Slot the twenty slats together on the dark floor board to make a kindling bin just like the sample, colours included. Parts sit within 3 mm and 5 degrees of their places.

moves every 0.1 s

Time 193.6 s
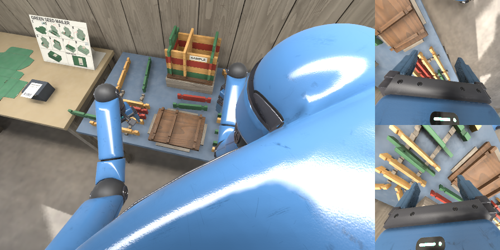C562 R552684374500600500423500436094e540650299 L435674339500600500423500436094e446635262 E460562

hold
B501501498
B504502492
B508504485
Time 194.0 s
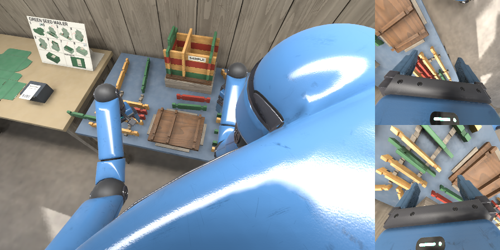C562 R552684374500600500423500436094e540650299 L435674339500600500423500436094e446635262 E460562

B511507478
B515509470
B519510463
B522512457
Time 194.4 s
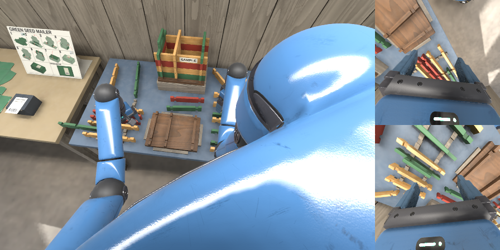C562 R552684374500600500423500436094e540650299 L435674339500600500423500436094e447635261 E460562

B525514451
B528515445
B530516440
B532517436
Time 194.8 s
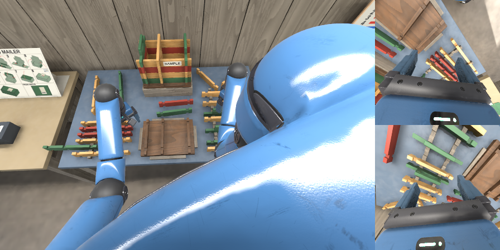C562 R552684374500600500423500436094e540650299 L435674339500600500423500436094e447635260 E460562

B535518432
B537519429
B537520427
B538520425
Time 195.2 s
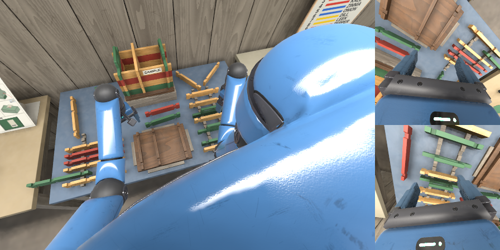C562 R552684374500600500423500436094e540650299 L435674339500600500423500436094e448635260 E460562

B538520425
B538519425
B538519426
B537519428
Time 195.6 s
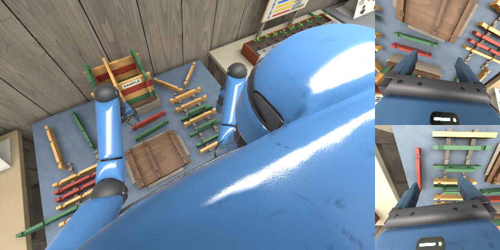C562 R552684374500600500423500436094e540650299 L435674339500600500423500436094e447635260 E460562

B536519430
B534518433
B532517437
B529516441
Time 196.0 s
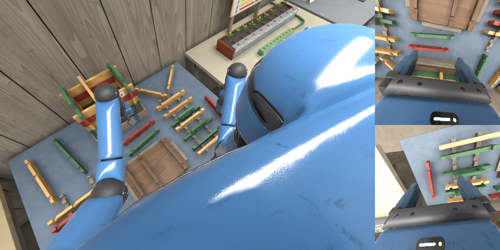C562 R552684374500600500423500436094e541650299 L435674339500600500423500436094e448635260 E460562

R501500500 B527515447
B524513453
B521511459
B517510465
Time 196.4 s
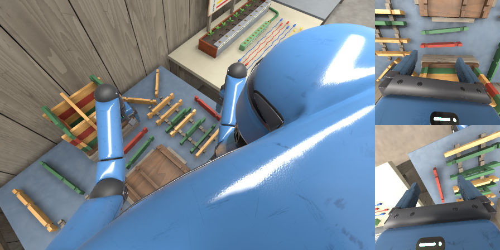C562 R552684374500600500423500436094e540650299 L435674339500600500423500436094e447635261 E460562

B514508472
B510506480
B506504488
L501499499 B502502494
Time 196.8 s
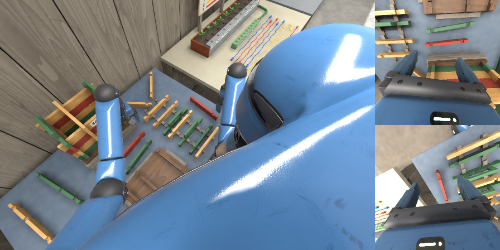C562 R552684374500600500423500436094e540650298 L435674339500600500423500436094e446635262 E460562

hold
hold
hold
hold
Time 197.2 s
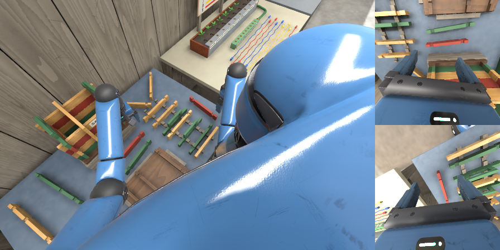C562 R552684374500600500423500436094e540650299 L435674339500600500423500436094e446635262 E460562

hold
E507500
E529500
E561500
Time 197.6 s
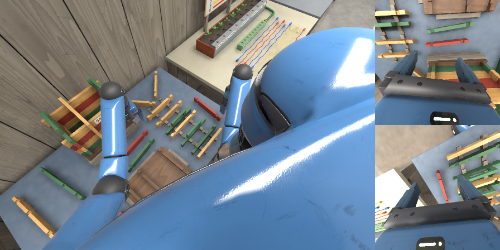C562 R561684370500600500419500442094e544650296 L443674343500600500419500442094e448635266 E464562

E593499
E612499
E613499
E595500
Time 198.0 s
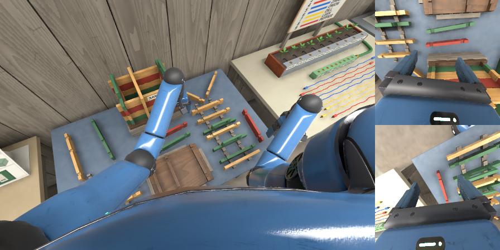C561 R616684329500600500401500484094e568650271 L498674359500600500401500484094e468635287 E491562

E563500
hold
hold
hold
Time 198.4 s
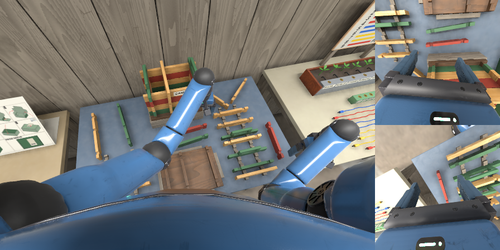C561 R630684310500600500400500500094e573650260 L518674358500600500400500500094e477635292 E500562

hold
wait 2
R497501504502503498460 L491502496500502499460
R492504510503506497460 L480505491501505499460
R482508519501511499460 L465508486502508498460
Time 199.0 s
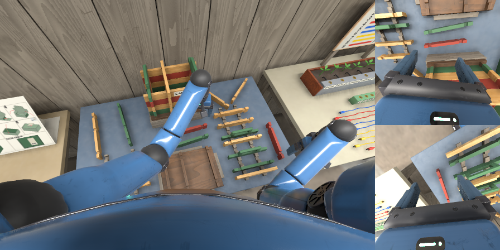C562 R629685312502600502400502505094e571650259 L514675356501600501400501504094e474637289 E500562

R473512527499517501500 L454511482502511497500
R468515534499521502460 L447514479501513497460
R466516537499523502463 L446514478501513498468
R466516538500524501500 L447514478501513498500
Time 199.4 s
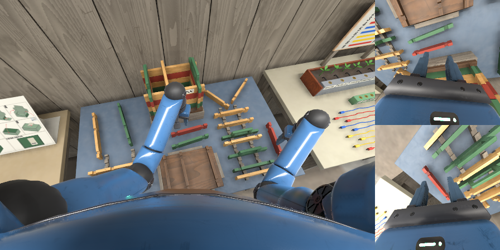C561 R616691326501600500406501535042e570650263 L493681347506600503403505522036e461647275 E500562

R466517538500524501500 L447514478501513498500
R466517538501524501500 L446514477500513498500
R466516538501523500500 L446514477500513498500
R466516538501523500500 L446514478501513498500
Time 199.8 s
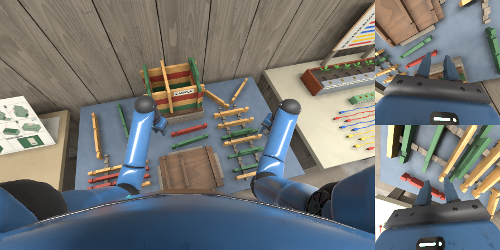C561 R600699343500600499425501566033e568648271 L468687337511599502410509542033e451651260 E500562

R466516538501524500500 L446514478502513499500
R466517538501524500500 L446514478502513499500
R466517538501523501500 L447513478502513498500
R468519536501522501500 L447514478502513498500
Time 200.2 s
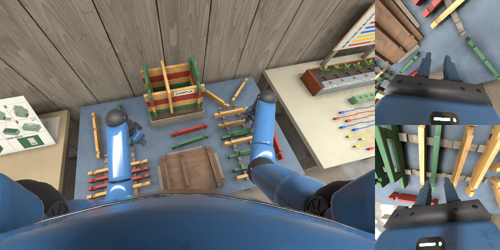C561 R585707360500600499453501588033e566644283 L444693327515599503420510560033e449652249 E500562

R471521533501520500500 L446514478502513498500
R478519525501515500500 L445514478503513499500
R486514516501510500500 L447514476503513499500
R494508508501505501500 L451514470503512499500
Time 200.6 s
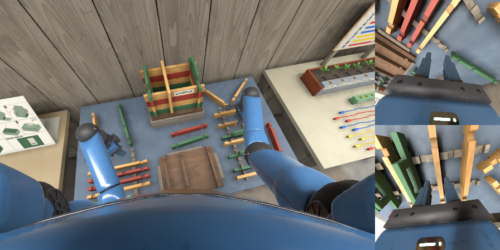C562 R575715371501600500476501597033e564638294 L421699317520598504434510575033e449652246 E500562

R499503503500502501500 L456513463503512499500
L462513455503513499500
R500499500 L467513451502513499500
L468514450502512498500
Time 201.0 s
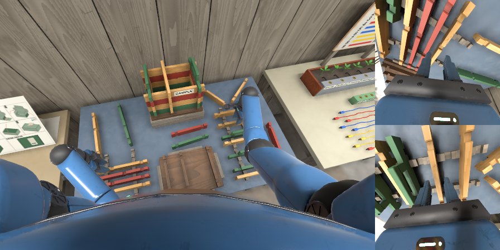C561 R575716372500600499477500597033e564637296 L404705298523597505450507587033e451652244 E500562

L468514450503512498500
L467513450503512499500
L468513451503512499500
L469513452503512499500
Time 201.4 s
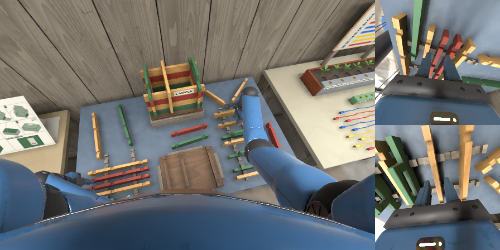C561 R575716372500600499477500597033e564637295 L390711276528596507467503594033e449652246 E500562

L471512455502511499500
L478511466501508499500
L485509478501505499500
L491506488500503500500
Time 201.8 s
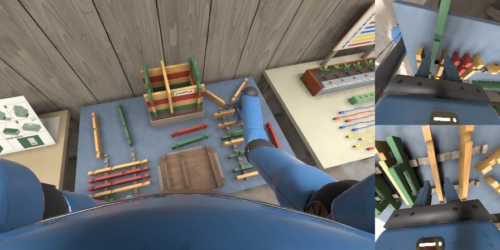C561 R575716372500600500477500597033e564637296 L381716261531595507479500598033e441652247 E500562

hold
L499500499
hold
hold
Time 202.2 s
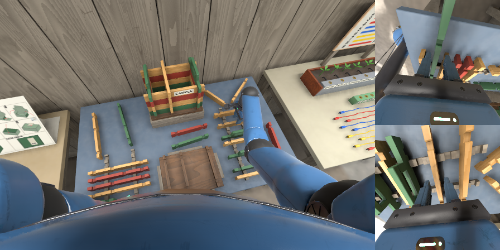C561 R575716372500600499477500597033e564637295 L379717260530595506480500598033e440652247 E500562

L504502500500500500492
L508505500500501500500
L506507500
L503510500
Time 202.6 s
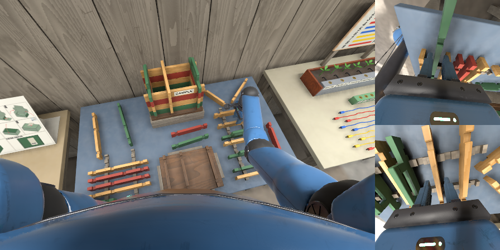C561 R575716372500600500477500597033e564637296 L382719260531595506481500598025e442652247 E500562

L501514500
L500516500
L499513500
L499509500
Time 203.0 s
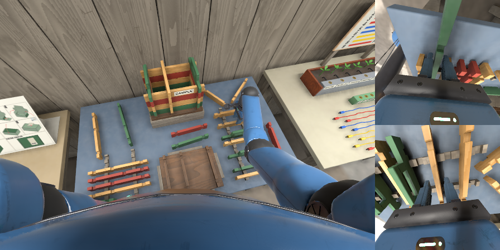C561 R575716372500600499477500597033e564637295 L382725260531595506481500598025e441652247 E500562

L500505500
hold
hold
L500499499500500500475
